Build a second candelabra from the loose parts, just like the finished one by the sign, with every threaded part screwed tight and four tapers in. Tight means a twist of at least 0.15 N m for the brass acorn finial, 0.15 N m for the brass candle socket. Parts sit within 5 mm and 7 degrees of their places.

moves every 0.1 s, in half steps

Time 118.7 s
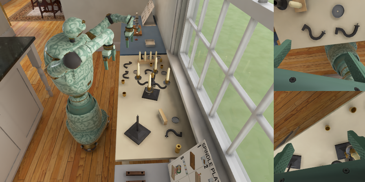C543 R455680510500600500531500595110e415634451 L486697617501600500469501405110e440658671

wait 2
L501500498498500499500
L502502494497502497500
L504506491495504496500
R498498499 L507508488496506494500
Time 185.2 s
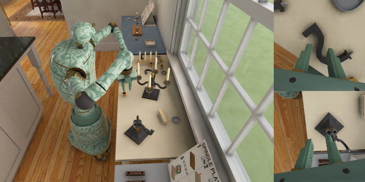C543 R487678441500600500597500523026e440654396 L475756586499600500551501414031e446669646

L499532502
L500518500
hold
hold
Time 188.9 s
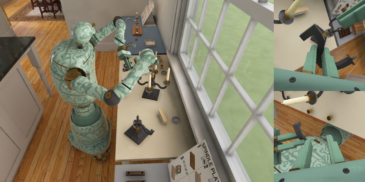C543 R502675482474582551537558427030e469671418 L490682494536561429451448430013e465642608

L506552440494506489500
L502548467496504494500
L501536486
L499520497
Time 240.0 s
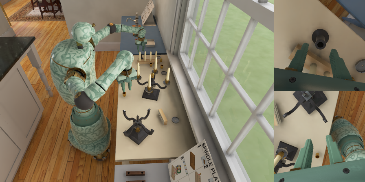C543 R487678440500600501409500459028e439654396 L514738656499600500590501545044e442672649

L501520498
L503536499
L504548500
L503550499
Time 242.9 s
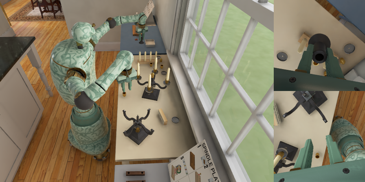C543 R487678440500600501409500459028e439654396 L515705656500600500590500545025e444658645

hold
hold
hold
B501498500
B504492500
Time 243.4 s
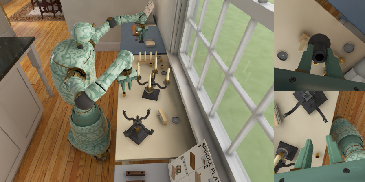C543 R487678440500600500409500459028e440654396 L515704656500600500589500545025e444658645

B507482500
B511473500
B515465500
B518458501
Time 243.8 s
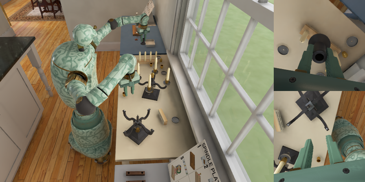C543 R492678430500600500409500459028e444654385 L520704646500600500590500545025e449658634

B521451501
L499496497 B523446501
B524443500
B525442500
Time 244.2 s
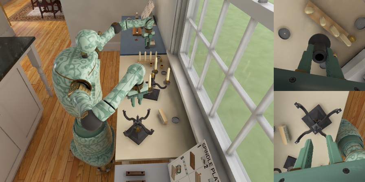C543 R502678408500600500409500459028e455654363 L530704624500600500589500545025e459658612

B525443500
B524444501
B523447501
B520453500
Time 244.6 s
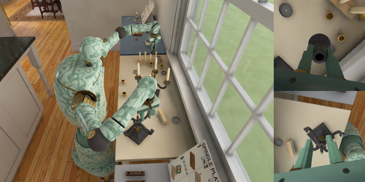C543 R514678385500600501409500458028e467654340 L541704601499600501589500545025e470658589

B517459500
B514466500
B511475500
B507485500
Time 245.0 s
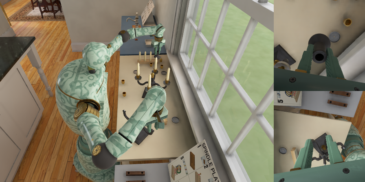C543 R521679370500600501409500458028e473654326 L548703586499600501589500545025e477658575

hold
hold
hold
hold
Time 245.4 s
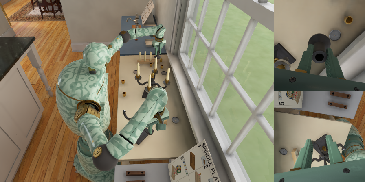C543 R521678370500600500409500458028e474654324 L548704585500600500589500545025e477658573

hold
hold
hold
L498484499
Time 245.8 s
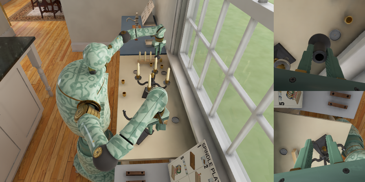C543 R521678369500600501409500458028e474654324 L549704585499600500589500545025e477658573

L498464499
L499438497
L498416493500502500500
L495404481500506500500
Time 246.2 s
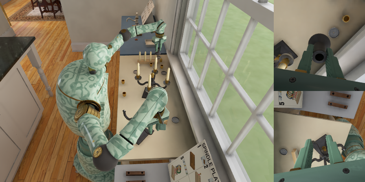C543 R521678369500600500409500458028e474654325 L549692585500600500590500545025e479652570

L490402466500510500500
L485412445502514501500
L480426424500516500500
L475444409500518500500
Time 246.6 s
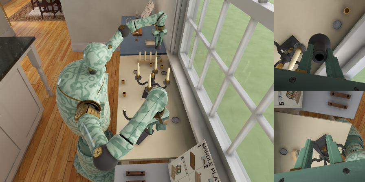C543 R521678369500600501409500458028e474654325 L546674574500600501593500536025e477642566

L474456402499518502500
L471466397499518502500
L472474390497518501500
L472482390498518499500
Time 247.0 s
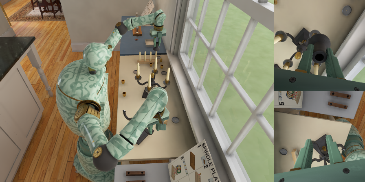C543 R521678369500600501409500458028e474654325 L540667553500600501597500524025e473637566

L470486390498516499500
L470490390498516499500
L471494388499518502500
L470498390499518502500
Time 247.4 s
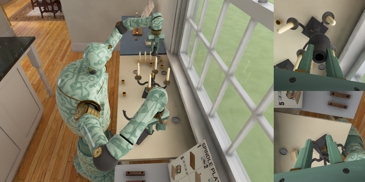C543 R521678369500600500409500458028e474654325 L534665530500600501599500511025e475635563

L470498390497518501500
L470498390498518499500
L470498390500518500500
L471498388500518500500e541498456
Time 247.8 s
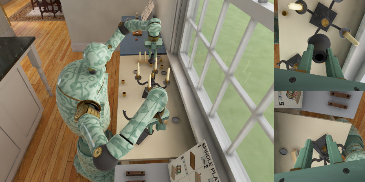C543 R521678369500600500409500458028e474654325 L528665507500600502600500498025e480633556

L471498388497518501500e543500450
L472500390497518501500
L470500390498518499500
L470502390498516499500
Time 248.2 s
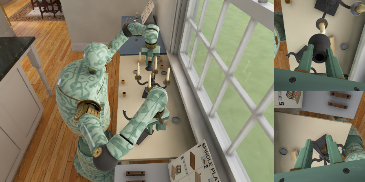C543 R521678369500600500409500458028e474654325 L522665483500600501599500485025e489632544

L470504390498516499500
L470508390500518500500
L470512390500518500500
L472518390497518501500
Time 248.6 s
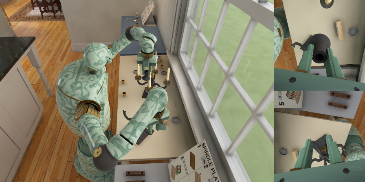C543 R521678369500600500409500458028e474654325 L515667460500600502596500473025e495631527

L473524393497518501500
L473534399498518499500
L473546404498516499500
L477562420498514499500
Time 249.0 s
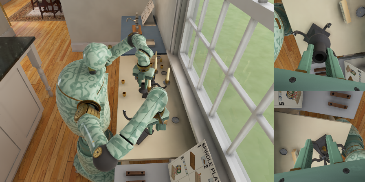C543 R521678369500600500409500458028e474654325 L510674439500600501592500461025e499634509

L481576439498512499500
L488586463498510499500
L493584480
L495566492e523548496
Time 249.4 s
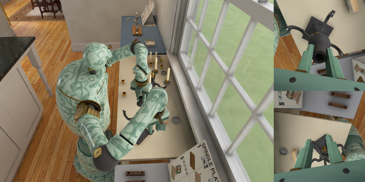C543 R521678369500600501409500458028e474654325 L507692430501600501589500455025e504643502

L497544497
L498520499
hold
hold
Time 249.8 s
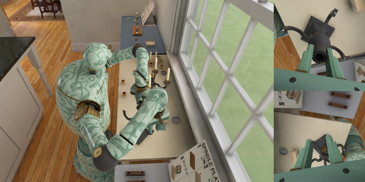C543 R521678369500600501409500458028e474654325 L507698429501600501589500455025e506648502

hold
L497500497
L493502491
L486506480
L484510470499500502500
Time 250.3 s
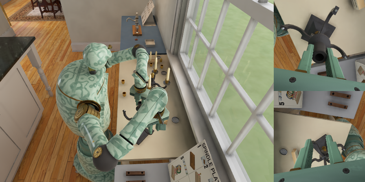C543 R521678369500600501409500458028e474654325 L506699427501600501589500455025e506648500

L483512468
L485514473
L488516482
L491518490
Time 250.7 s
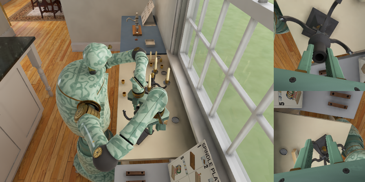C543 R521678369500600501409500458028e474654325 L503702422500600500589500455025e506651494

L497522497
L498528499
L498538499
L498544499
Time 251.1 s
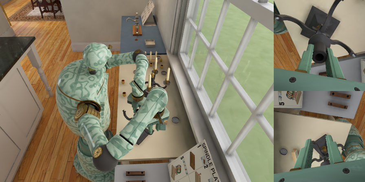C543 R521678369500600501409500458028e474654325 L503709421500600500589500455025e507655494

L497546501
L497542501
L497534501
L497524501
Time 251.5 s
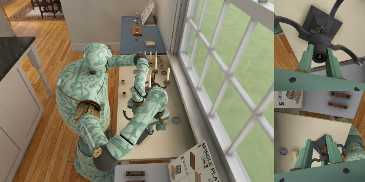C543 R521678369500600501409500458028e474654325 L503718421500600500589500455025e508660493

L497514501
L497506501
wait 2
L497498501
hold
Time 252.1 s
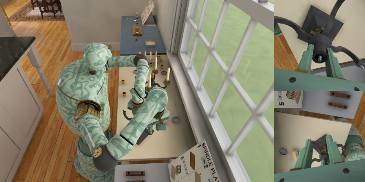C543 R521678369500600501409500458028e474654325 L503720421500600500589500455025e509661493

hold
hold
L497498501500500500500
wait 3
L497498501500500500517
hold
hold
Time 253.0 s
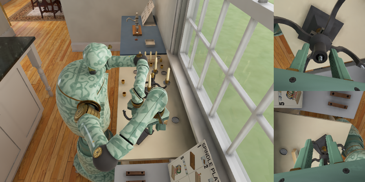C543 R521678369500600501409500458028e474654325 L502720421500600500589500455042e508661493

L500500500
R501502503 L500498500
R505508510500498500500 L500490500
R511516521500492500540 L500478500
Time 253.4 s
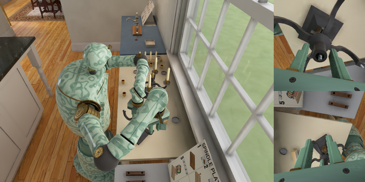C543 R522680371500600501410500457028e475654325 L502719421500600500589500455042e508661493

R520528538499480497540 L499458502
R526538549499466497539 L499438502
R529542552498450495500 L501422503
R527540551498436495500 L500410504
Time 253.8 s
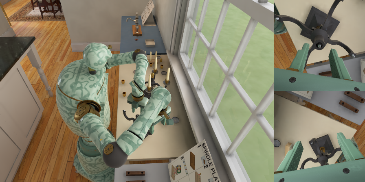C543 R528688380502600499426501433071e482656329 L503705421500600500589500455042e506653494

R525536546498430495500 L501404515
R524534544496430494500 L501406530
R524534544494428493500 L504418555
R524532544493428495500 L507434576
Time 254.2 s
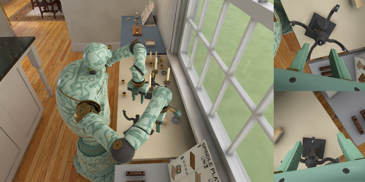C543 R533695389506600497469499405071e489657333 L504686430501600500589500455042e502641500

R525532542493430495500 L508452591e496480588
R525532542493430495500 L508466602
R525534542493430495500 L508478608
R525534542491430496500 L509486611
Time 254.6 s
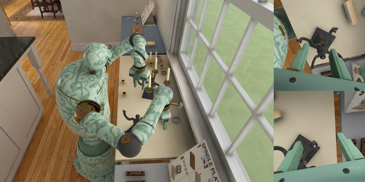C543 R539702398511599496521494402071e495658339 L506680451501600500589499455042e501638520

R523532541491432496500 L509494611
R523532541491432496500 L509498611
R523532541489430496500 L509500611
R523532541489430496500 L509500611
